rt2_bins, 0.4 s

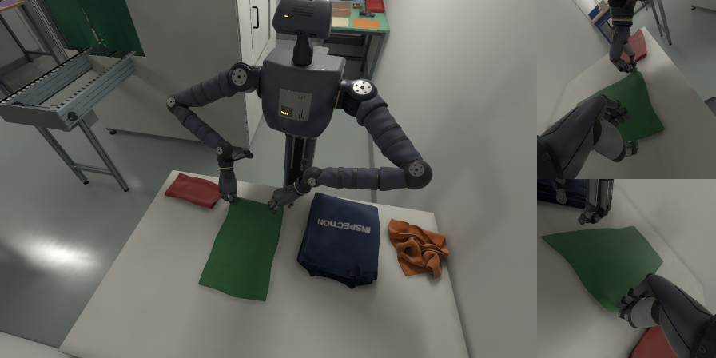R 364 -183 854, 0 0 -100, 89 45 0, 0, tips 15 39 125, 23 52 126, 4 52 126, -12 47 121, -28 49 109. L 361 41 894, -2 0 -100, -36 93 1, 41, tips 15 -19 124, 21 -75 125, 4 -75 125, -13 -75 122, -27 -77 109. Base. Camera 960 198 1767, -62 -23 -75, -33 94 -1

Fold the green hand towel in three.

0 128 128 128 128 128 128 255 128 128 128 128 128 128 128 128 128 128 128 128 128 128 128 122 123 127 149 132 172 146 128 128 128 128 128 128 128 128 128 128 128 128 128 128 128 128 128 128
